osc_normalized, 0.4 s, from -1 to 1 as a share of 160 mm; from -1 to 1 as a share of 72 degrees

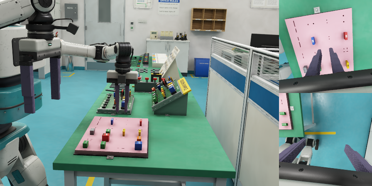R 360 -301 1061, 0 0 -100, 0 -100 0, 128. L 449 205 901, -1 0 -100, 99 15 -1, 25. Base. Camera 753 -1013 1280, -18 96 -24, 98 19 3

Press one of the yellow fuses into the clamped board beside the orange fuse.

[0.000, 0.000, 0.000, 0.000, 0.000, 0.000, -1.00, 0.170, -0.475, -0.073, 0.003, -0.005, 0.001, 0.61, 0.000, 0.000, 0.000]
